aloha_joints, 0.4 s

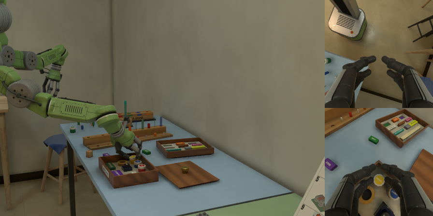R joints 25 -14 55 40 62 -76 27, 575 -263 58, 54 40 -74, 70 -71 12, 10, tips 18 -13 147, 18 13 147, -18 21 149, -18 -20 149. L joints 48 10 56 34 105 151 -5, 344 562 172, -31 -4 -95, -32 95 6, 11, tips 18 13 147, 18 -14 147, -18 -26 147, -18 28 147. Torso joints 767. Base. Camera 98 -1676 572, 38 90 -21, 92 -39 1
[0.834, 0.179, 0.975, 0.598, 1.828, 2.633, -0.083, 0.09, 0.018, 0.013, 0.147, 0.018, -0.014, 0.147, -0.018, -0.026, 0.147, -0.018, 0.028, 0.147, 0.437, -0.236, 0.962, 0.690, 1.090, -1.332, 0.466, 0.08, 0.018, -0.013, 0.147, 0.018, 0.013, 0.147, -0.018, 0.021, 0.149, -0.018, -0.020, 0.149, 0.767, 0.000, 0.000, 0.000]

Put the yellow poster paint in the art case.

[0.833, 0.180, 0.974, 0.598, 1.829, 2.633, -0.083, 0.09, 0.018, 0.012, 0.147, 0.018, -0.014, 0.147, -0.018, -0.026, 0.147, -0.018, 0.027, 0.148, 0.423, -0.195, 0.965, 0.648, 1.058, -1.368, 0.532, 0.08, 0.018, -0.013, 0.147, 0.018, 0.014, 0.147, -0.018, 0.009, 0.146, -0.018, -0.008, 0.145, 0.767, 0.000, 0.000, 0.000]
